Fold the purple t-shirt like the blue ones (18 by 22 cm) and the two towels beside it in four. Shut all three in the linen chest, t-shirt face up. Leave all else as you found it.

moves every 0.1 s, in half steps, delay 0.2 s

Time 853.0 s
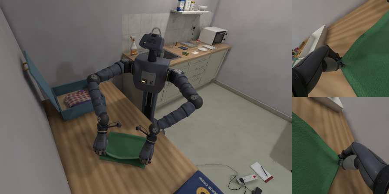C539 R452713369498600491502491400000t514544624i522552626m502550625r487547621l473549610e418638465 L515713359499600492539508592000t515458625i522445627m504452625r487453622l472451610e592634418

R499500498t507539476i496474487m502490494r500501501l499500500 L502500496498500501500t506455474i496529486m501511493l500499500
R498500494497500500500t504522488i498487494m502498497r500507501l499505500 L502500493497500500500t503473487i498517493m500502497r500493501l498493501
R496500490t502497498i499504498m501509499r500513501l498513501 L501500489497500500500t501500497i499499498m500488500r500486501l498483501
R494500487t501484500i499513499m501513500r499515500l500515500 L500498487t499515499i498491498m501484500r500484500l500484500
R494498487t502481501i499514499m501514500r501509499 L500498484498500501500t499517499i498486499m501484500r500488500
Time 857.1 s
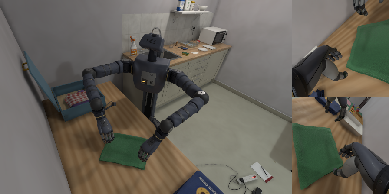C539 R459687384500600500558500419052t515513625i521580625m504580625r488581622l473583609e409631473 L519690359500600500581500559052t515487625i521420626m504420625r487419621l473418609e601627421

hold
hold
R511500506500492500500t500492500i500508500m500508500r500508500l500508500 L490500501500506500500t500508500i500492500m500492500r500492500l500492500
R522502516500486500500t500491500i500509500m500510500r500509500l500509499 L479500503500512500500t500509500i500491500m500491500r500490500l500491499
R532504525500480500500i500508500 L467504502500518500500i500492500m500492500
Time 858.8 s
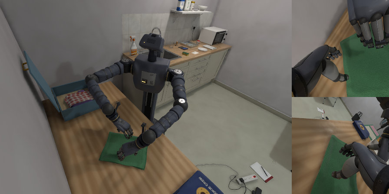C539 R484700400500600500596500471070t515504625i521589625m504590625r488590622l474588609e415642468 L490701361499600501600501505070t515496625i521411626m504411625r487410621l473412609e566644418

R521536503502486499500 L474534504500514500500
R517526501500490500500e518510487 L483524502500510500500
R510518499500492500500 L487518503498508501500
R506510500
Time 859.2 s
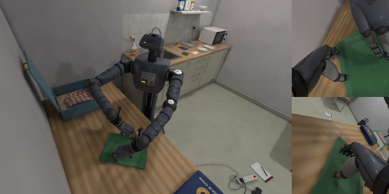C539 R488708401500600500598500481070t515504625i521589625m504590625r488590622l474588609e419647466 L484708362499600501600501494070t515496625i521411626m504411625r487410621l473412609e554648421

L500502500
hold
hold
hold
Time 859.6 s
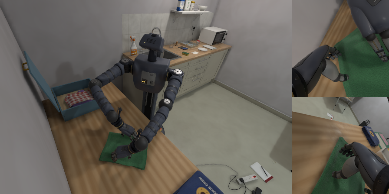C539 R490710401500600500599500484070t515504625i521589625m504590625r488590622l474588609e420648465 L483709362498600500600502491070t515496625i521411626m504411625r487410621l473412609e548649423

R502498499 L504500499 B500500498
R506498498500498500500 L509500498 B500500495
R509500498 L511500498500498500500 B500500491
R511500498500498500500 L513500497 B500500487
R513500497500496500500 L517500496500496500500 B500500484
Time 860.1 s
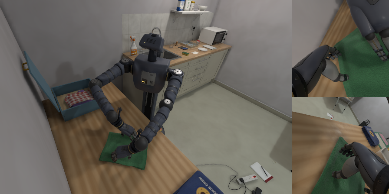C539 R489709401500600500599500484070t515504625i521589625m504590625r488590622l474588609e421648465 L483709362498600500600502490070t515496625i521411626m504411625r487410621l473412609e550650422

R519500494500496500500 L523500496500494500500 B500500482
R525500492500496500500 L533500492502494499500e544494486 B500500481
R532500491498494501500 L541500489500494500500 B500500480
R533500490498492501500 L544498486500494500500 B500500479
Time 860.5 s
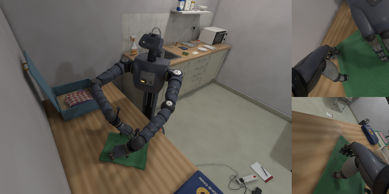C539 R486709402500600500598500481070t515504625i521589625m504590625r488590622l474588609e421649469 L479710364499600500599501489070t515496625i521411626m504411625r487410621l473412609e552649418

R533498490500492500500 L545500488500492500500 B500500479
R536498490499492498500 L543498489500492500500 B500500479
R536500490500492500500 L546500489500492500500 B500500480
R533500490500492500500 L545500488501492502500 B500500482
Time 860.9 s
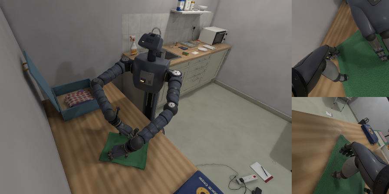C539 R485709402500600500598500481070t515504625i521589625m504590625r488590622l474588609e422649471 L478709364499600500599501488070t515496625i521411626m504411625r487410621l473412609e555649414

R533500490500492500500 L545500488501494502500 B500500486
R532500491500494500500e527496482 L541498489500494500500e539490493 B500500488
R528500492500496500500e521494487 L535500491500494500500 B500500491
R519498494500496500500 L526498493500496500500 B500500494
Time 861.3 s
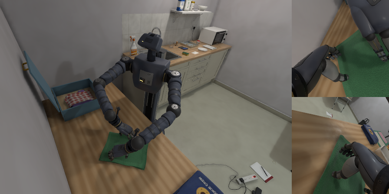C539 R486710402500600500598500482070t515504625i521589625m504590625r488590622l474588609e426650472 L479709364498600500599502488070t515496625i521411626m504411625r487410621l473412609e560649411

R516498497500496500500 L522500494500496500500
R515500495500496500500 L519500494
R512500495 L513500497500498500500
L507500499
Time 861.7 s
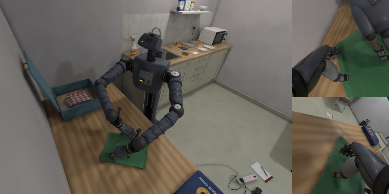C539 R488709401500600500599500483070t515504625i521589625m504590625r488590622l474588609e429650471 L482709363498600500600502490070t515496625i521411626m504411625r487410621l473412609e564648409

R503500500 L503500500
hold
L500498500
hold
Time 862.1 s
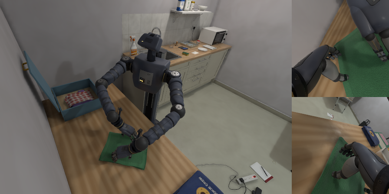C539 R490709401500600500599500484070t515504625i521589625m504590625r488590622l474588609e430650470 L484709362498600500600502491070t515496625i521411626m504411625r487410621l473412609e566648409

R498500501
L498500501
R500502500 L500502500
R500508500 L500508500
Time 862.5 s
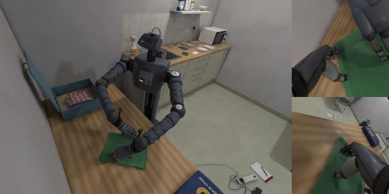C539 R490710401500600500599500484070t515504625i521589625m504590625r488590622l474588609e430650470 L484709362498600500600502491070t515496625i521411626m504411625r487410621l473412609e566648409

R500516500499500498500 L498516501
R498518501 L497520500
R497518503500500497500 L497520500
R497518503500500497500 L497518503
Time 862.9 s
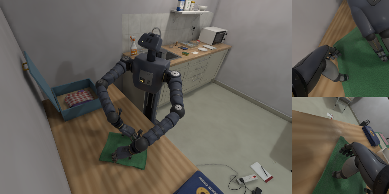C539 R490712401500600500599500484070t515504625i521589625m504590625r488590622l474588609e431651471 L484712362498600500600502491070t515496625i521411626m504411625r487410621l473412609e566649409

R498516501 L498516501
R500510500 L500510500
hold
hold
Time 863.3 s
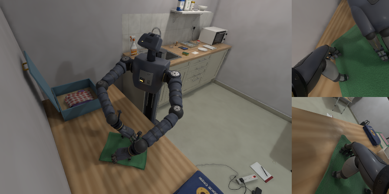C539 R489715401502600500599498484070t515504625i521589625m504590625r488590622l474588609e431654471 L483715362498600500600502491070t515496625i521411626m504411625r487410621l473412609e564651410

Ri500499500m500499500l499502500 Lm500501501r500501500l499498500
Rt500505500i500495500m500495500r500495500l499498500 Lt500495500i500504500m500505500r500505500l499502500
Rl499497500
Ri500495500m500495500l499496500 Li500504500m500505500r500505500l500504500
Rt500505500i500495500m500495500r500495500l500496500 Lt500496500i500504500m500505500r500505500l500504500
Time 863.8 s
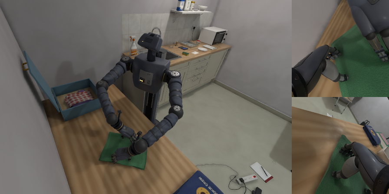C539 R489715401502600500599498484069t515504625i521588625m504589625r488589622l473589609e431654471 L483715362498600500600502491070t515496624i521411626m504412626r487411621l472411609e564652410

Ri500495500m500495500r500495500l500496500 Lt500496500i500504500m500505500r500505500l500504500
Rt500505500i500495500m500495500r500495500l500496500 Lt500496500i500505500m500505500r500505500l500504500
Rt500505500i500495500m500495500r500495500l500496500 Lt501495500i500505500m500505500r500505500l500504500
Rt500505500i500495500m500495500r500495500l500496500 Li500505500m500505500r500505500l500504500
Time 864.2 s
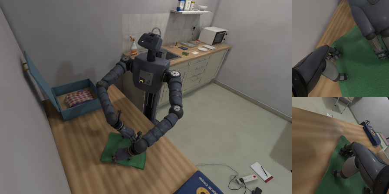C539 R489715401502600500599498484057t515509624i521581625m504582625r488581622l473581609e431654471 L483715362498600500600502491058t514491624i521417626m504419625r487419621l472418609e564652410

Rt500505500i500495500m500495500r500495500l500496500 Lt500495500i500505500m500505500r500505500l500504500
Rt500505500i500495500m500495500r500495500l500496500 Lt500495500i500505500m500505500r500505500l500504500
Rt500505500i500495500m500495500r500495500l500496500 Lt500495500i500505500m500505500r500505500l500504500
Rt500505500i500495500m500495500r500495500l500496500 Lt500495500i500506500m500505500r500505500l500504500
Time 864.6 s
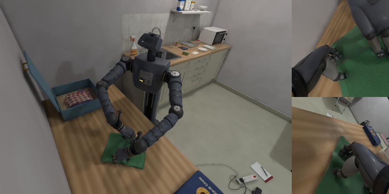C539 R489715401502600500599498484047t515513624i521576625m504576625r488575622l473577609e431654471 L483715362498600500600502491049t515487624i521423626m504424625r487425621l472423609e564652410

Rt500505500i500495500m500495500r500494500l500496500 Lt500495500i500506500m500505500r500505500l500504500
Rt500505500i500495500m500495500r500495500l500495500 Lt500495500i500506500m500505500r500505500l500505500
Rt500505500i500495500m500495500r500494500l500495500 Lt500495500i500506500m500505500r500505500l500505500
Rt500506500i500495500m500495500r500494500l500495500 Lt500494500i500506500m500505500r500505500l500505500
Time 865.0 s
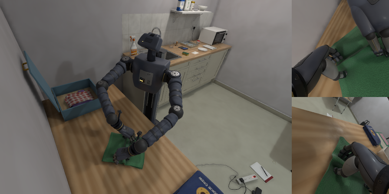C539 R489715401502600500599498484037t515518625i521570625m504570625r488568622l473571609e431654471 L483715362498600500600502491038t515483624i521429626m504430625r487431621l472429609e564652410

Rt500506500i500495500m500495500r500494500l500495500 Lt500494500i500507500m500505500r500505500l500505500
Rt500506500i500495500m500495500r500494500l500495500 Lt500494500i500507500m500505500r500505500l500506500
Rt500506500i500495500m500495500r500494500l500495500 Lt500494500i500507500m500505500r500505500l500506500
Rt500506500i500494500m500495500r500494500l500495500 Lt500493500i500508499m500505500r500505500l501506500
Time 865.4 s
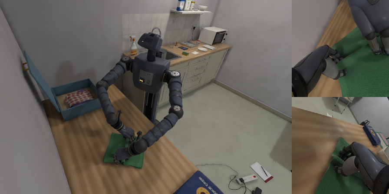C539 R489715401502600500599498484027t515523625i521565626m504565625r488562622l473566609e431654471 L483715362498600500600502491029t515478625i521435626m504435625r487437621l472434610e564651410

Rt500507500i500494500m500495500r500494500l500495500 Lt500493500i500508499m500505500r500505500l501506500
Rt500507500i500494500m500495500r500494499l500495500 Lt500493499i500508499m500505500r500505500l500506500
Rt500507500i500493500m500495500r500494499l500494500 Lt500492499m500505500r500505500l500506500
Rt500508499i500493499m500495500r500494500l500494500 Lt500491499i500507499m500505500r500505500l500506500
